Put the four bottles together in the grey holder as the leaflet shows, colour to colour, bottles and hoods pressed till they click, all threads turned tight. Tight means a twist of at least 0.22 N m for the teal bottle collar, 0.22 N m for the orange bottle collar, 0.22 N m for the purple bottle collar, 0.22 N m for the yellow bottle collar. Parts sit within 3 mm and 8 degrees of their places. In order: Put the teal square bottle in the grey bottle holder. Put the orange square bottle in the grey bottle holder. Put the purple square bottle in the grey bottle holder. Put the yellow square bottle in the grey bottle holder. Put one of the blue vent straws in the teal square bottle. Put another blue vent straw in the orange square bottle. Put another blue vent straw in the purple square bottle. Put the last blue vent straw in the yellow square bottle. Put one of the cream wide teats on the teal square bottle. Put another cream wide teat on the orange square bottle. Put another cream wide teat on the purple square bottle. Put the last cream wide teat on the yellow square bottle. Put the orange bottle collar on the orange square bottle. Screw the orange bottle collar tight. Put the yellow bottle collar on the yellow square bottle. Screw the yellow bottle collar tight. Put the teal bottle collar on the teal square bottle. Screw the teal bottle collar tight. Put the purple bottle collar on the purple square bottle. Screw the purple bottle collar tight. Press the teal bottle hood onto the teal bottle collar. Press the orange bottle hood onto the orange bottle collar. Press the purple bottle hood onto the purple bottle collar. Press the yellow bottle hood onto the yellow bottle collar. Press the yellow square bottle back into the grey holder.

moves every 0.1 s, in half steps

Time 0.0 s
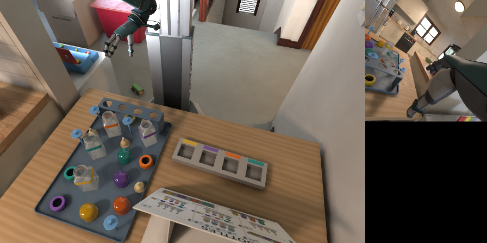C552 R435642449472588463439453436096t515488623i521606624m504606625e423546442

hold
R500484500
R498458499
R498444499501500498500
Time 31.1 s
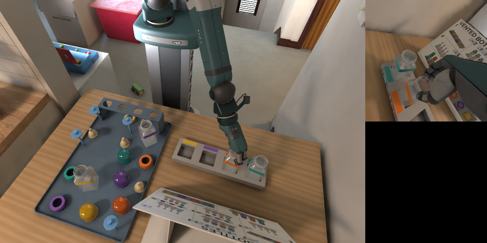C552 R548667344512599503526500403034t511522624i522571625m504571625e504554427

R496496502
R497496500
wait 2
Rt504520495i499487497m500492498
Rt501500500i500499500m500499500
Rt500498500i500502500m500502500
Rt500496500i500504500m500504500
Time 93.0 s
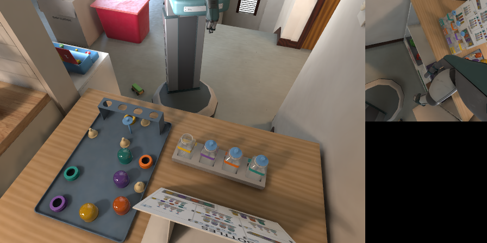C552 R532624480491588547516547413032t515515624i516579625m506543575e514516552

B500500578
B500500575
B499500571
B499500567
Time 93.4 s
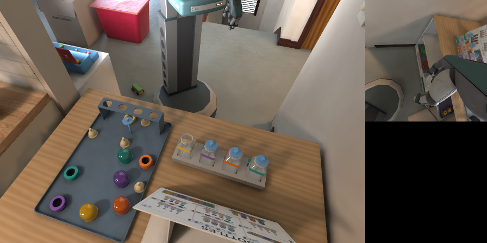C552 R553624488481588543536547419032t515515624i516579625m506543575e519516554

B500500562
B500500558
B500500552
B500500545
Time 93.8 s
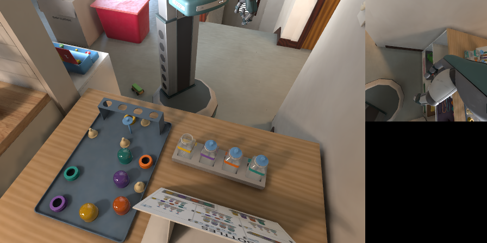C552 R568624497474588539549547427032t515515624i516579625m506543575e523516556

B500500538
R500500497 B500500531
B500500524
B500500517
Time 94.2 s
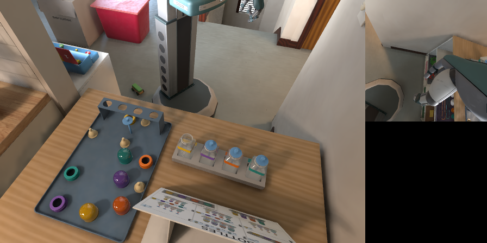C552 R574624502470588537555547431032t515515624i516579625m506543575e525516557

B500500509
B502500502
R498500499 B508500496
B517500491
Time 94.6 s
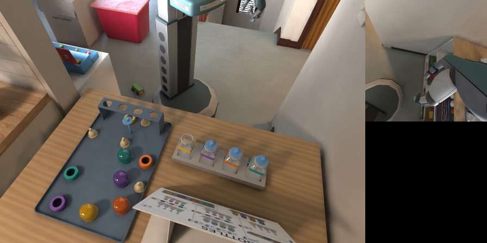C552 R576624500470588537556547431032t515515624i516579625m506543575e526516556

B527500487
B537500482
B545499478
B551499475
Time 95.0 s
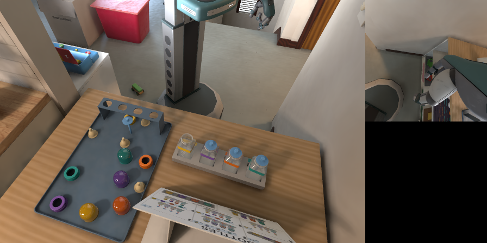C552 R583624483472588538552547428032t515515624i516579625m506543575e535516544

B557499475
B563498473
B566498471
B567498471
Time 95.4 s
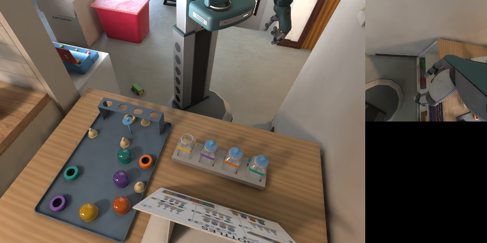C552 R593625456476588541545547424032t515515624i516579625m506543575e549516521

B567498471
B566498472
B564498473
B559499475
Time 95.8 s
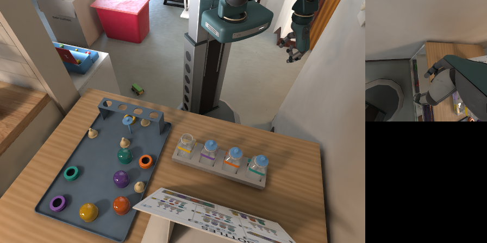C552 R600625427479588543538547421032t515515624i516579625m506543575e563516495

B554499478
B547499479
B539499482
B530499488
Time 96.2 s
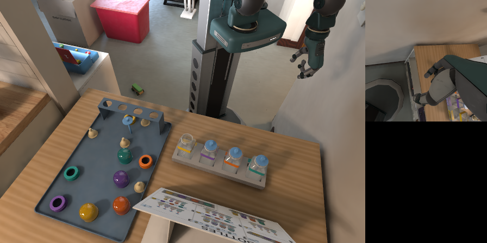C552 R604625406482588544534548419032t515515624i516579625m506543575e571516476

B520500493
R499498504 B511500497
hold
hold
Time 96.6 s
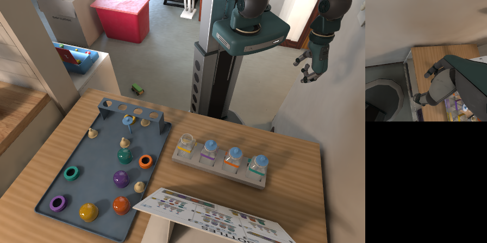C552 R605624403482588544533547418032t515515624i516579625m506543575e573516470

hold
hold
hold
R471504497498510499500t500512500i500488500
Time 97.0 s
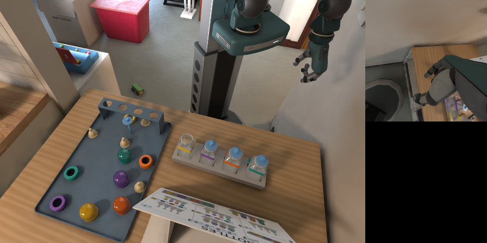C552 R604625403483588544532547418031t515515624i516578625m506543575e573516470

R441510493497520498500
R416516490496528499500t500511500i500488500
R400518489494532498500t500503500i500495500
R393518489493536500500t500503500i500497500
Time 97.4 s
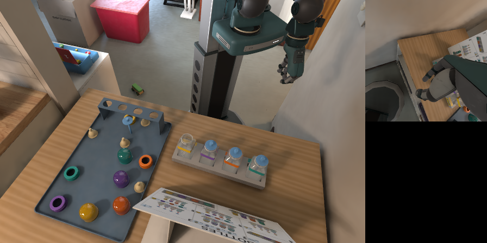C552 R586628401494590543513544411013t515526624i516565626m506543575e571515473

R392518488493536500500t500499500
R389520488490536500500t500504499i500495499m500500499
R388520490490536500500t500503500i500499500m499500500
R385520490489536502500t500504499i500497499m500500499
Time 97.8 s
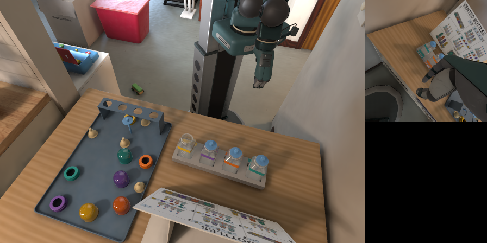C552 R564632398506593537488538408009t515529624i516563625m506543574e569516472

R382520491488534504500t500501500i500502500m500500501
R381520492489534505500
R381522492489532505500
R383520494488530506500
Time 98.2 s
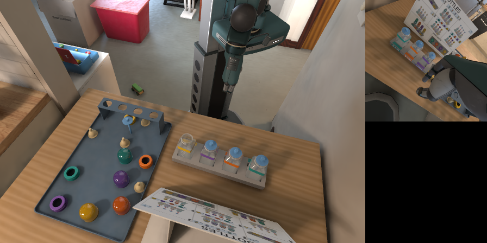C552 R541637395512595528464530412009t515530624i516564625m506544575e566516467

R383520494488528506500m500500499
R383520494487528508500i499500500
R383522494487526508500
R385520493489524509500
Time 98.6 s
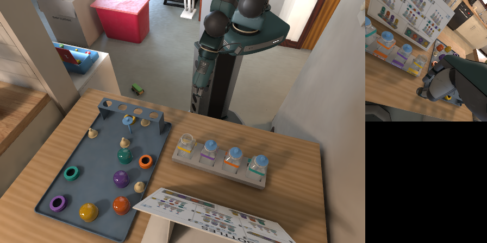C552 R517642392512598517445521419009t515530624i515564625m506544574e558518459

R387520494489522509500
R387520494490520510500
R387522494490518510500
R388522493490518510500
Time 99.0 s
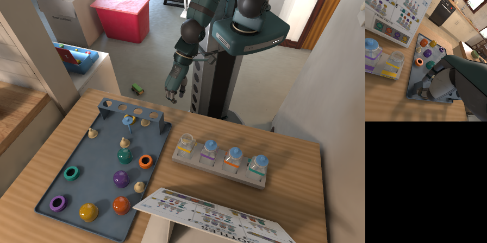C552 R493646389508599508432511427009t515530624i515564625m506544574e546523452

R388520493491516509500
R390520494493514510500
R390522494493514510500
R391522492493514510500
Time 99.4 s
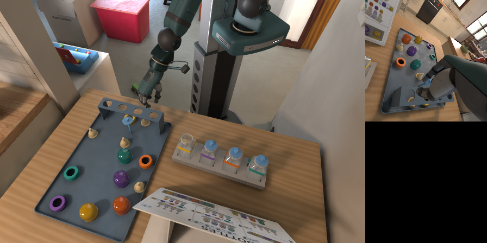C552 R470651387503600502424504435009t515530624i515564625m506544574e534530446

R392522490494512508500
R398524489494510508500
R406528491494510508500
R435532496
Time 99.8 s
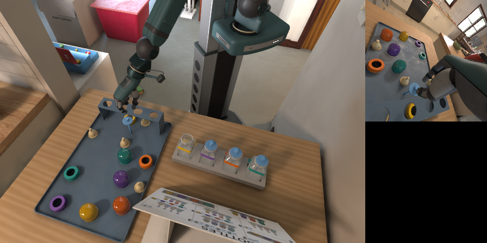C552 R449657384499600499419498441009t515530624i515564625m506544574e522540442

R464534499498502503500
R486522500498502503500
hold
hold
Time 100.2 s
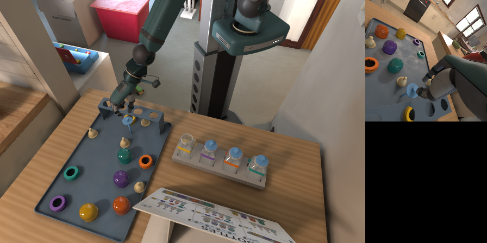C552 R446660384498600498419497442009t515530624i515564625m506544574e518545441

hold
R499526502
R498548503
R499546502
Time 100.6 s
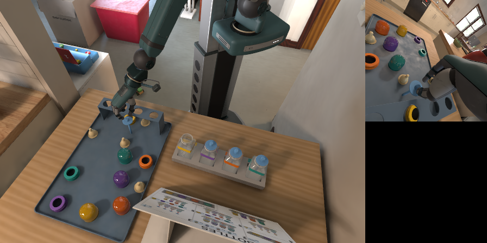C552 R446667385497600498419497442009t515530624i515564625m506544574e516548439

R502532501t500504500i501496500
R502518501
Ri500496500
R500502500t500503500i500496500
Rt500499500i499500500
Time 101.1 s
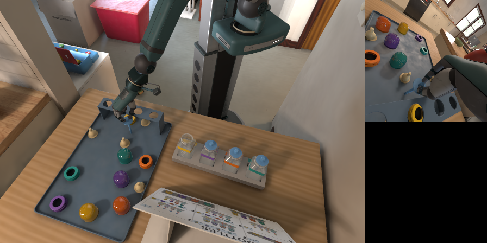C552 R446670385497600498419497442004t515533624i516560625m506544574e514550438

Rt500503499i500497499m500500499
Rt500508498i501493498m500500497
Rt501510497i502491497
Rm500500497
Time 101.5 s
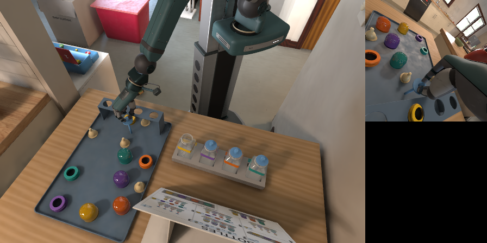C552 R446670385497600498419497442002t515534624i516559625m506544572e514550438

R503496500t501509497i502491497m500500497
R509478497500498500500i501491497m500500497
R521458490500496500500m500500497
R545448480500492500500
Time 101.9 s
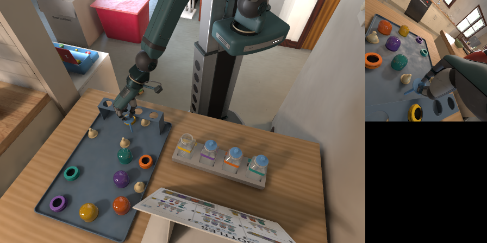C552 R448666384497600498420497441002t515535624i516559625m506544568e517547439

R569448470500488500500m500500497
R582448462500484500500
R588450461500484500500m500500497
R591450461501482498500
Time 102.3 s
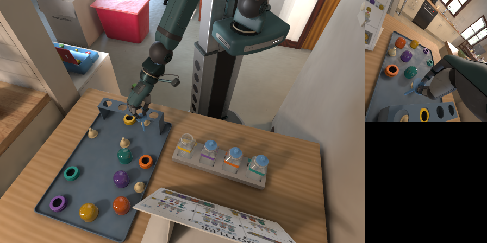C552 R465654377497600497427496432002t515535624i516559625m507544565e528537440

R590450458501482498500
R590450458501482498500m500501498
R592450459501482498500
R593450458500482500500
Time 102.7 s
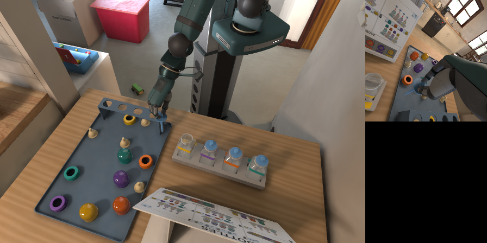C552 R484643369498600498437497423002t515535624i516559625m507545563e540529443

R590452458498482499500
R582458462501482498500
R571470469501484498500
R548496477498490499500
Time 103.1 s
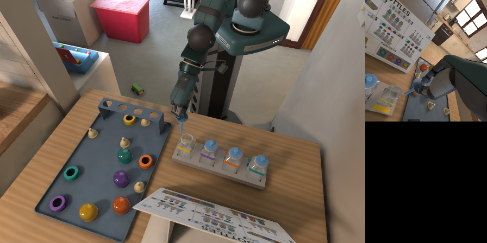C552 R501634361498600497448497415002t515535624i516559625m507545562e549525445

R529516486
R515516493501498498500
hold
hold
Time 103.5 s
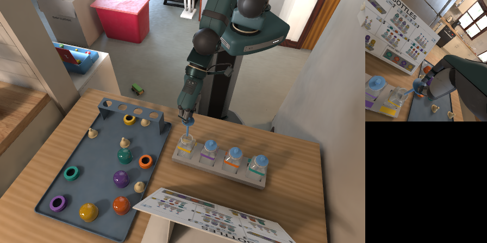C552 R505637360499600497450497414002t515535624i516559625m507545562e550525444

hold
R500520497498502499500
R498542496498504496500
R500562497
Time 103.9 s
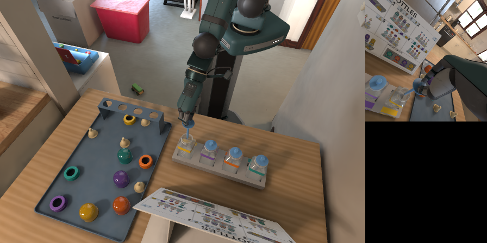C552 R505641359500600497448497415002t515535624i516559625m507545562e548527441

R500574500
R500578500
R500574500
R500554500
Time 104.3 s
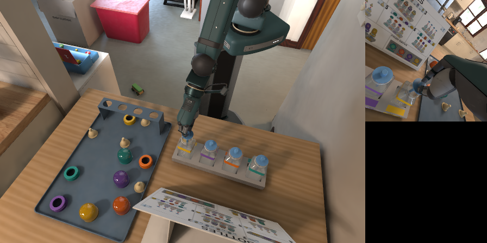C552 R505658359500600497448497415002t515535624i516559625m507545562e543534432

R499532502t501507498i501493498
R499514502t500502499i500498499
Rt500499500i500501500
R500502500500500500500t500497500i500503500
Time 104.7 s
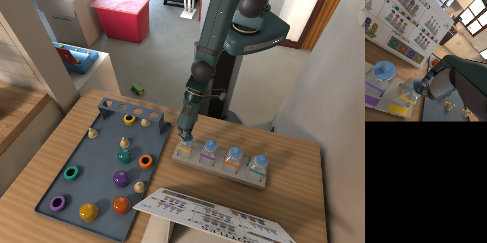C552 R505662359500600497448497415004t515534624i516560625m507545562e541537429

hold
R502500501
Ri499502500m500499503
Rt500499500m500499504
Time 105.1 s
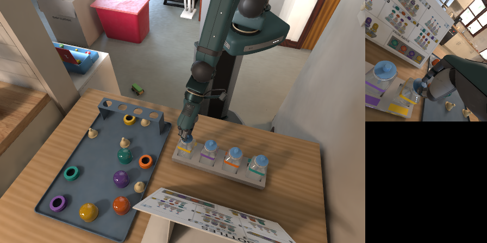C552 R505662359500600497448497415007t515531624i516562625m507545563e541537429

Rm500497506
Rt500499501m500500507
Rt500499501m500500505
R498496499i500501500
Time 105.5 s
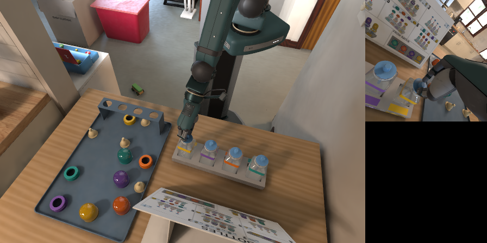C552 R505662359500600497448497415008t515530624i515564625m507543571e541537429

R495480497m500500502
R490464493t501498500i500502500m499500502
R480468483500502500500m499500502
R466484472t500498500m500501502
